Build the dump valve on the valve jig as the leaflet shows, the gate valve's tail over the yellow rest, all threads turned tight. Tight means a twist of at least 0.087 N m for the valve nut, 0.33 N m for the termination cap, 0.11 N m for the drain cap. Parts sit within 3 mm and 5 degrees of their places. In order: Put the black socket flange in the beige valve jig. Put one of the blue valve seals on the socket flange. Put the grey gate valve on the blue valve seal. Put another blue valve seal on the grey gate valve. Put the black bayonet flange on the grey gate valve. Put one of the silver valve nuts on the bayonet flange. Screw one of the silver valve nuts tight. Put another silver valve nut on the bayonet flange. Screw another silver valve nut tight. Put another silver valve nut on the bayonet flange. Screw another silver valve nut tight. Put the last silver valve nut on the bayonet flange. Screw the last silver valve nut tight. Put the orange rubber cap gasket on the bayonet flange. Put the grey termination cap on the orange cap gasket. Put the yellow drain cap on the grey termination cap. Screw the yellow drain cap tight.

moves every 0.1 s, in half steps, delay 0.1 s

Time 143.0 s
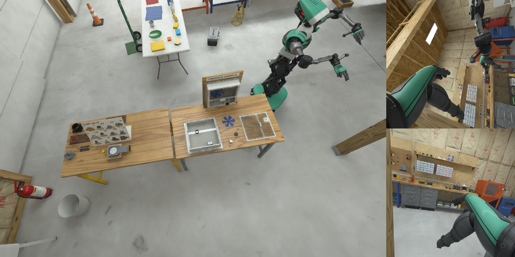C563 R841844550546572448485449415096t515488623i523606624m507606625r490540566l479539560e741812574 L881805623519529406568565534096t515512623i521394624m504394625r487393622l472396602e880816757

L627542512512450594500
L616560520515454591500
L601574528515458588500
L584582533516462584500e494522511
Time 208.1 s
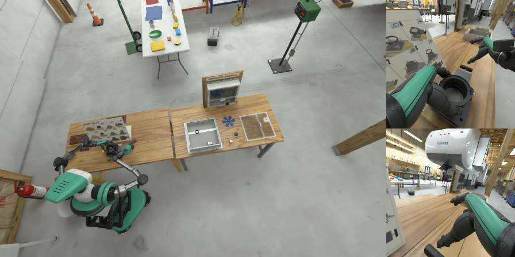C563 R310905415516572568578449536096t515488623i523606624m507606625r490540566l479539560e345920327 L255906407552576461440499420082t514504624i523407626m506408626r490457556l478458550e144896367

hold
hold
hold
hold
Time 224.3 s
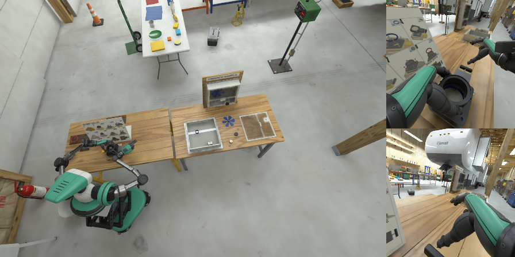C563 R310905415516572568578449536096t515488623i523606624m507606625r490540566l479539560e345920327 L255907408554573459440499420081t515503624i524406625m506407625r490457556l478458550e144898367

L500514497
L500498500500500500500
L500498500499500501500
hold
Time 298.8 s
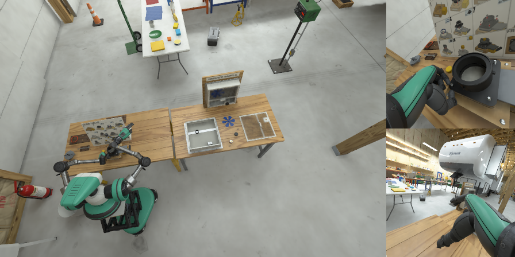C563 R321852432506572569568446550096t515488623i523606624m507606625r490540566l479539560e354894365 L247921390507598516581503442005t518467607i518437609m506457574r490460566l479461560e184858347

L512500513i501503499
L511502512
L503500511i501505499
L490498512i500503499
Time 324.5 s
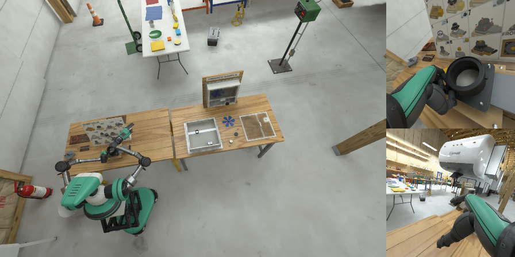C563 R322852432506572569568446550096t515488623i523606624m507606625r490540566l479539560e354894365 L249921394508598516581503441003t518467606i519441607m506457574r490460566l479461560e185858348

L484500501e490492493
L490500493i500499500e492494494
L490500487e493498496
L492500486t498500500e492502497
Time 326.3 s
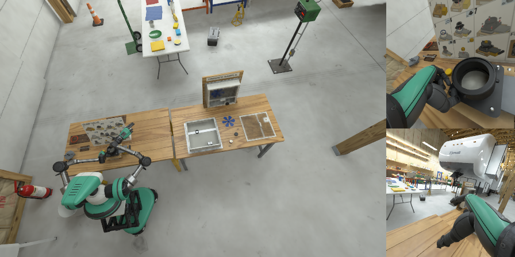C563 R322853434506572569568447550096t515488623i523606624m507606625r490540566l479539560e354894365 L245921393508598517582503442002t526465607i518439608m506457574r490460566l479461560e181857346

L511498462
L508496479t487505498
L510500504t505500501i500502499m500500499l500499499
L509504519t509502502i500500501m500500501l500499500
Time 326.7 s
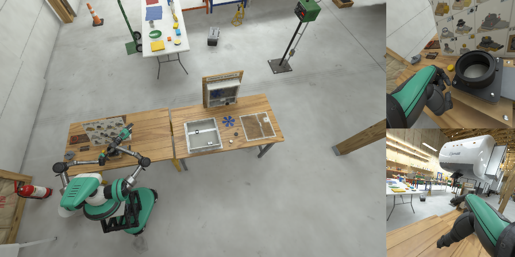C563 R321851432506572569568446550096t515488623i523606624m507606625r490540566l479539560e354894365 L247921388508598516581503442006t508469604i518439607m506457574r490460566l479461560e183857346

L507502516t509502502i500501500m500500501
Lt505498500i501503500m500500499r500500499l500500499
Lt502494498i501505498m500500497r500500497l500500497
Ll501500497
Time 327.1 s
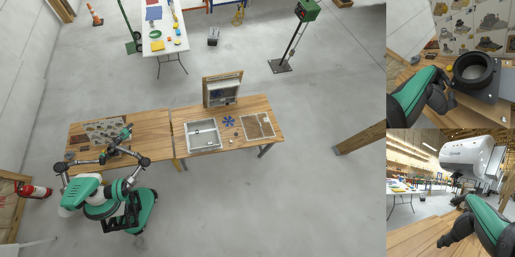C563 R321851432506572569568446550096t515488623i523606624m507606625r490540566l479539560e354894365 L247921389508598516581503442005t517468606i518441607m506457574r490460565l479461559e184857347

L508498512t500500501i500498501m500500501r500500501l500500501
Li499496501l500500502
hold
L511498514i499496502
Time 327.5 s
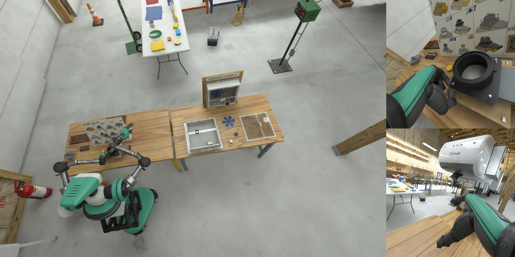C563 R321851432506572569568446549096t515488623i523606624m507606625r490540566l479539560e354894365 L247921389508598516581503442003t517467606i518439607m506457574r490460566l478461559e184857347

L514500520
L516500526
L518500530
L513500537
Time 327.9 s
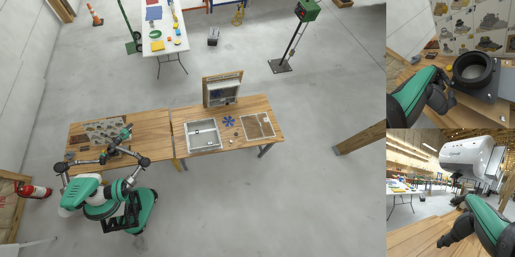C563 R320851431506572569568446549096t515488623i523606624m507606625r490540566l479539560e354894365 L247921388507599516582503442004t517467606i518439608m506457574r490460566l478461559e185858347

L505500543
L499500548
L495498549
L505506511499500501500i499492503
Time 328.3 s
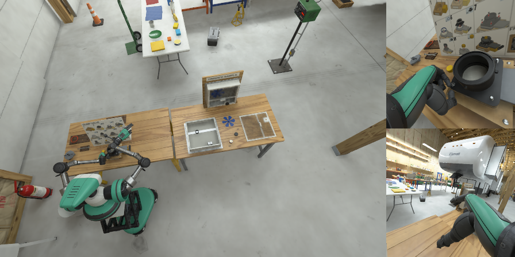C563 R321851430506572570568446549096t515488623i523606624m507606625r490540566l479539560e354894365 L246921389507599515581503441001t517467606i519445605m506457574r490460566l478461559e183858347

Li498489504
L508506512i498489504
hold
L498504504499500499500i499498502
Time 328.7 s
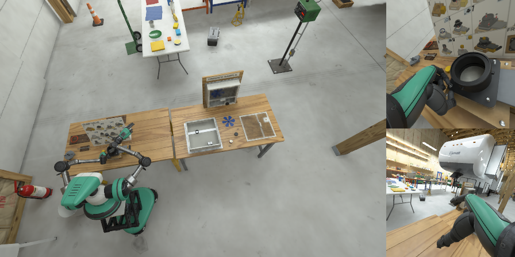C563 R322852433506572569568447550096t515488623i523606624m507606625r490540566l479539560e355894365 L247921391506599515581504442006t516468607i518436608m507457574r490460566l478461559e184858348

Lt502499499i500501501
L500506503i501503500
Lt500501500i500502500
L501506501500492500500t500502501
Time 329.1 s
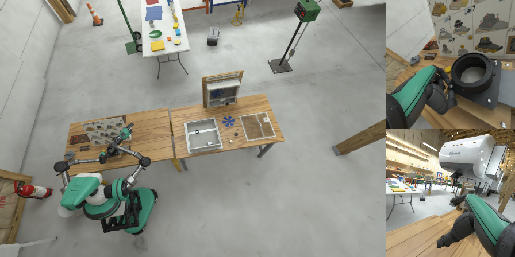C563 R321852433506572569568446550096t515488623i523606624m507606625r490540566l479539560e354894365 L247921391507599515581503442005t518467606i518436608m506457574r490460566l478461559e184858347

L501506501501484501500e518494505
L500506503501480504500i500501500e528484504
L499508501501476504500e532480502
L500500500499506499500e489508500
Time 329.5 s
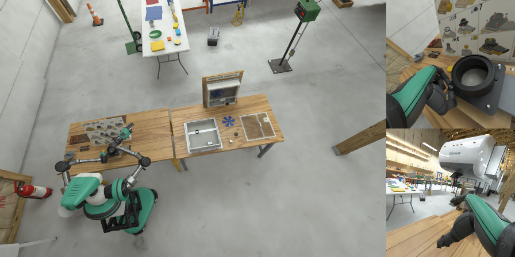C563 R322852432506572569568446550096t515488623i523606624m507606625r490540566l479539560e354894365 L247921391503598517588505453006t517468605i518437608m506457574r490460566l478460559e189856348

hold
hold
hold
hold
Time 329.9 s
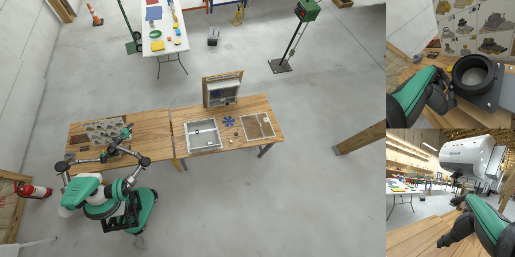C563 R321852432506572569568446550096t515488623i523606624m507606625r490540566l479539560e354894365 L246921391506599516585503447006t517469606i518438608m506457574r490460566l478460559e186858348

hold
hold
hold
L499502501501496501500t500499500i500501500
L498502504504472504500t500495500i500505500e540480504
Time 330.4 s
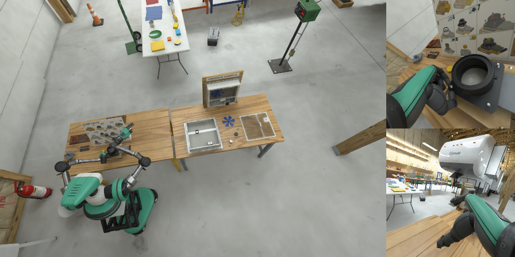C563 R321852432506572569568446550096t515488623i523606624m507606625r490540566l479539560e354894365 L247921391506599516585504447007t517469606i518438608m506457574r490460566l478460559e186858348

L500502508507450507500
L503500506505460509500i501505500
L501502501501484504500t501500501i501505500
Lt501504501i501505500
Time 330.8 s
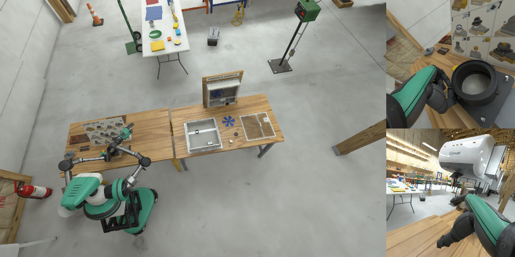C563 R322852432506572569568447550096t515488623i523606624m507606625r490540566l478539560e354894365 L247921392497598519595509470000t517464606i519442608m507457574r490460566l478460559e194856349

L497502500t501500499i501504498
Lt501491496i502510494m500500497r500500498l501500498
Lt502483492i503514490r500500497
Lt501483491i502515489m500500497l501500497
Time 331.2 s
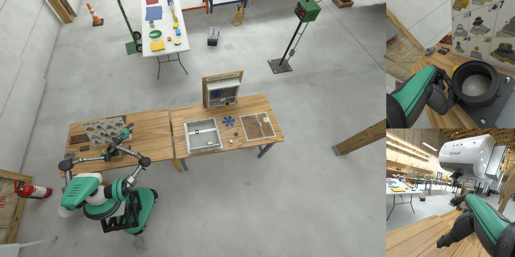C563 R321852432506572569568446550096t515488623i523606624m507606625r490540566l479539560e354894365 L246921392497598519595509470000t518465605i521446608m506456573r490460565l479460558e195856349

Lt502484491i502516489m500500497r500500497
Li503516489m500500497r500500497l501500498
Lm500500497l500500498
Lm500500497r500500497l500500498
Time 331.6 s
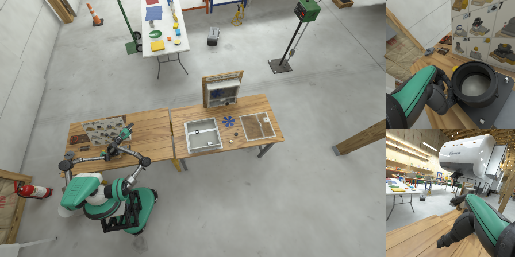C563 R322852433506572569568446550096t515488623i523606624m507606625r490540566l479539560e354894365 L246921393497598520595509470000t517464606i519445608m507456568r490460561l479460555e195856349

hold
L499504496500506500500m500500497r500499497l500499498e500494497
L497506494499518501500e487490493
L497506494497528500500
L497506494497532500500m500499498r499499498l500499498
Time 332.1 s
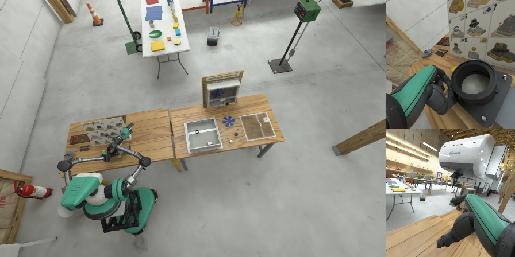C563 R322852433506572569568447550096t515488623i523606624m507606625r490540566l479539560e354894365 L246921392498598520592509463000t517464606i519445608m507456565r491459558l479459553e194855349

L497506494499534499500
L499506496500534500500
L499506496500534500500
L497506497499536501500t500484491r500498499
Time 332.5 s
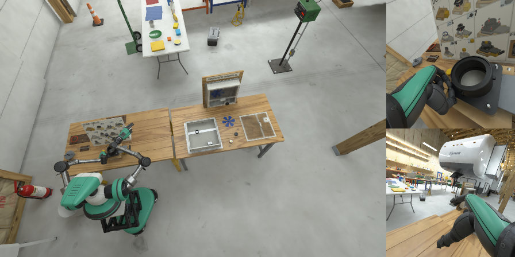C563 R321852433506572569568446550096t515488623i523606624m507606625r490540566l479539560e354894365 L246921392503598520581509442000t519464606i519445608m507455563r490458556l478459551e187854346

L497506497497536500500e465496484
L497506497499534499500
L500508497500534500500
L500508497499536501500
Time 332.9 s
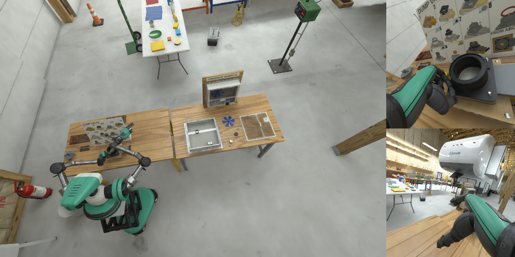C563 R321852432506572569568446550096t515488623i523606624m507606625r490540566l479539560e354894365 L246921392508598518565509424000t521465606i519445608m507455563r490457555l478459551e180853343

L500508497499530501500
hold
L500508497500506500500t496484490
hold
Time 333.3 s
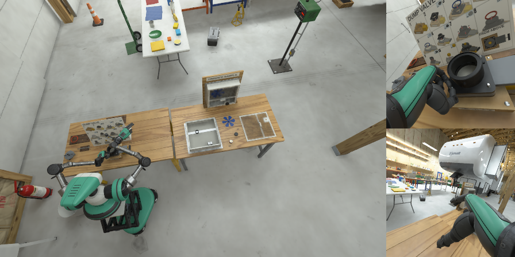C563 R321852432506572569568446550096t515488623i523606624m507606625r490540566l479539560e354894365 L246921393510598517552509415000t522464606i519445608m507455563r490457555l478459551e175854341

hold
hold
hold
L500500500500500500500t495483489i504517488
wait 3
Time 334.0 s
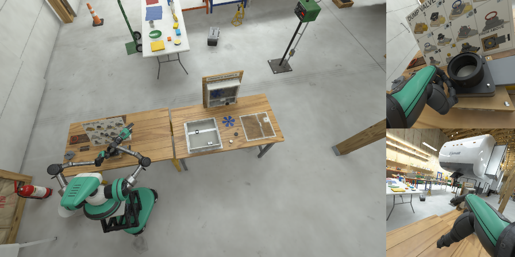C563 R322852433506572569568446550096t515488623i523606624m507606625r490540566l479539560e354894365 L246921393511598517553509415000t522465606i519445608m507455563r490457555l478459551e175854341

L500500500500500500500
hold
Lt494483489i504518487
hold
L499500499
L499502499t497491495i502510494
L499506496499504501500t501500500i500501500
L499508496t501501500i500499500
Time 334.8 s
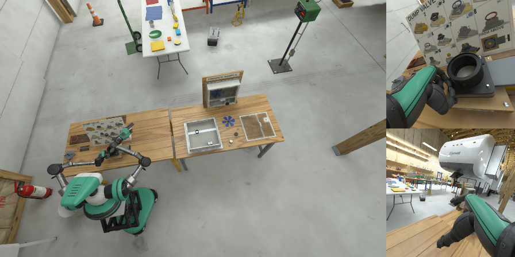C563 R322852433506572569568446550096t515488623i523606624m507606625r490540566l479539560e354894365 L246920393511598517553509416000t521465607i518444609m507455563r490457555l478459551e175854341

Lt501502500i500498500
Lt500504501i500496500m500500501r500500501
Lt498506501i499493500m500501504r500502503l500501503
Lt497503500i499495499m500501507r500503506l500501504
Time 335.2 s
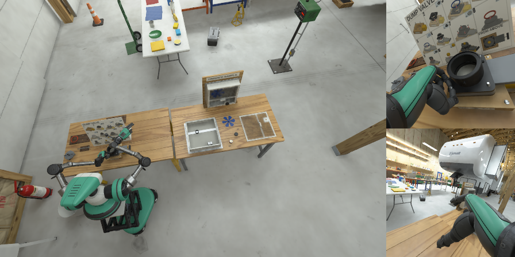C563 R321852432506572569568446550096t515488623i523606624m507606625r490540566l479539560e354894365 L246921392510598516551509415003t522467606i518442609m507455564r490457556l478459551e174854340

Lt497502500m500501507r500503507l500501505
Lm500500506r500501506l501501505
Lt498500501m500500504r500500505l501501504
Ll501501503
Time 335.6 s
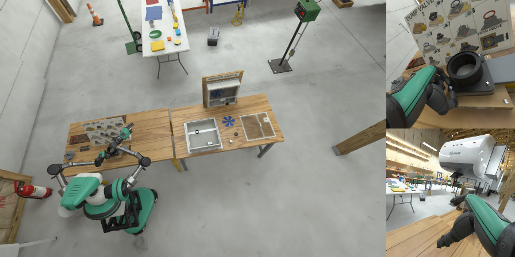C563 R321852432506572569568446550096t515488623i523606624m507606625r490540566l479539560e354894365 L246921392511598516551508414007t519469606i518437608m507457571r490460563l478460556e174854341

L499504501m499500502
hold
hold
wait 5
L501504501501480501500
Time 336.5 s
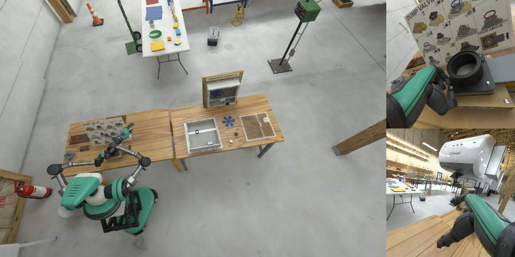C563 R321852432506572569568446550096t515488623i523606624m507606625r490540566l479539560e354894365 L246921392511598516551508415007t517469606i518437608m506457574r490460566l479461559e174854340

L501502501501456501500
L504502504501430501500e580500537
L504502504501414504500
L504502504501420504500
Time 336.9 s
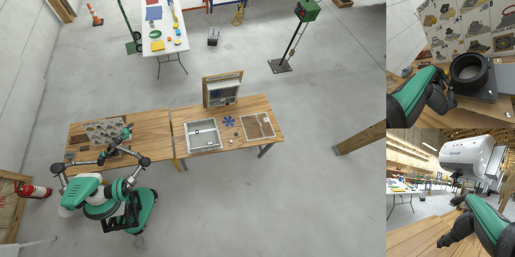C563 R321852432506572569568446550096t515488623i523606624m507606625r490540566l479539560e354894365 L246921392506598518573508432007t517469606i518437608m506457574r490460566l479461559e182854345

L503504503500440503500e565502519
L499502501500466500500t501500501
hold
hold
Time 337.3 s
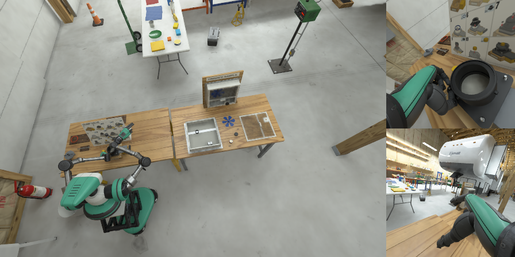C563 R322852433506572569568446550096t515488623i523606624m507606625r490540566l479539560e354894364 L247921393497598519595509469006t517468606i518437608m506457574r490460566l479461559e195855349

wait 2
Lt500501502
Lt499499501i500503500
Lt499496501i500505500
L499502499500498500500
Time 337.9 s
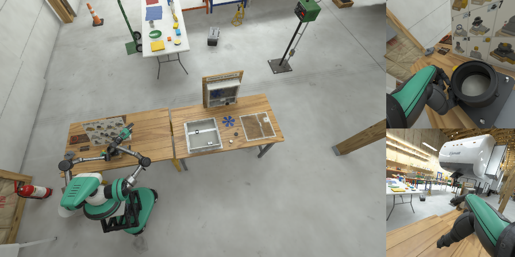C563 R322852432506572569568446550096t515488623i523606624m507606625r490540566l479539560e355894364 L246921392497598519595509470005t518468606i518438608m506457574r490460566l479461559e195855349

Li501505500
Lt500503501i501505500
Li501505500
Lt500502500i500501499
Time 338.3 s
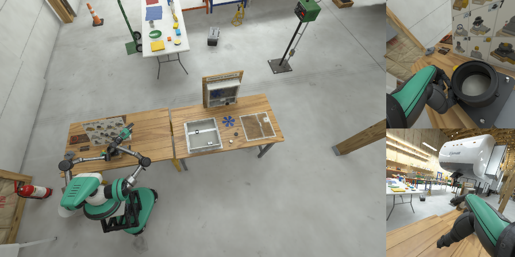C563 R322852432506572569568446550096t515488623i523606624m507606625r490540566l479539560e355894364 L246921392497598519595509471000t517465606i519443608m506457574r490460566l479461559e196855349

Lt501494498i501505496m500500499r500500499l500500499
Lt501486494i502511492m500500497r500500497l501500497
Lt502482492i503515490
Lt502484491m500500497r500500497
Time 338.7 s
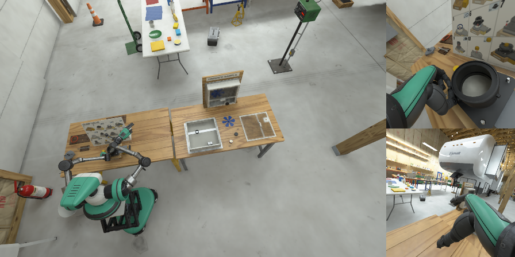C563 R321852432506572569568446550096t515488623i523606624m507606625r490540566l478539560e355894364 L246921392497598519595509471000t518465605i519445607m506456574r490460565l478461558e195855349

Lt502484491m500500497r500500497l501500498
Li503515490m500500497l500500498
Lm500500497r500500497l500500498
Lm500500497r500500497l500500498
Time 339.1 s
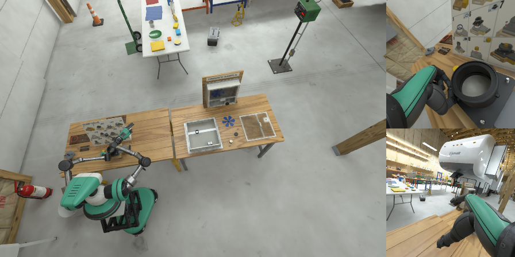C563 R322852432506572569568446550096t515488623i523606624m507606625r490540566l479539560e355894364 L246921392497598519595509471000t517464606i519446607m506456570r490460561l479461555e195855349

L500504500500508500500
L499504499501522499500m500500497r500499497l500499498
L499506499501532499500
L499506499500534500500m500500497e475490488
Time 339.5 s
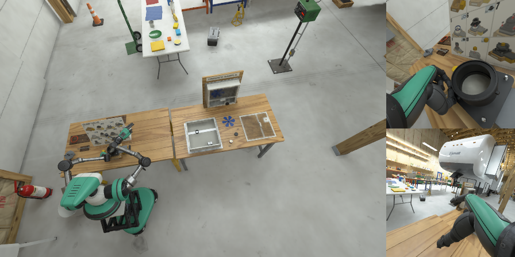C563 R321852432506572569568446550096t515488623i523606624m507606625r490540566l479539560e355894364 L246921392498598520593509465000t518464606i519446607m506456566r490460558l479461553e194854348

L499504499500534500500
L499506499500534500500m500499498r499499499l500499499
L499506499499534501500
L500506500499534501500
